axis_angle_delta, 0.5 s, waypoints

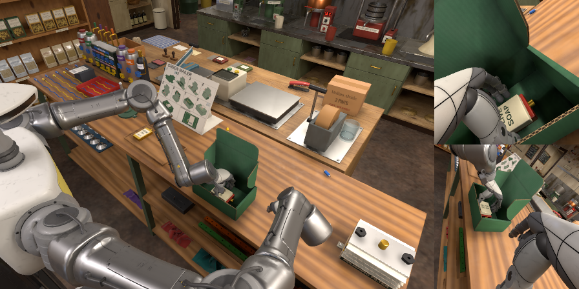R 606 -419 171, 4 8 -100, 47 88 9, 74, tips 9 -10 133, 16 112 134, 6 47 80, -11 43 71. L 636 -127 42, 0 0 -100, -98 -19 0, 68, tips 12 -9 134, 25 -93 135, 7 -93 136, -11 -93 131. Base. Camera 153 -664 935, 48 58 -65, 77 -64 0

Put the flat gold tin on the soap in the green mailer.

right position: 0.0 0.0 0.0; gripper: 7.4; thumb: 0.0 0.0 0.0; index: 0.0 0.0 0.0; middle: 0.0 0.0 0.0; ring: 0.0 0.0 0.0
left position: -1.4 0.2 6.5; rotation: 0.10 0.38 -0.92 0.1; gripper: 6.8; thumb: 0.0 0.0 0.0; index: 0.0 0.0 0.0; middle: 0.0 0.0 0.0; ring: 0.0 0.0 0.0
base: 0.0 0.0 0.0
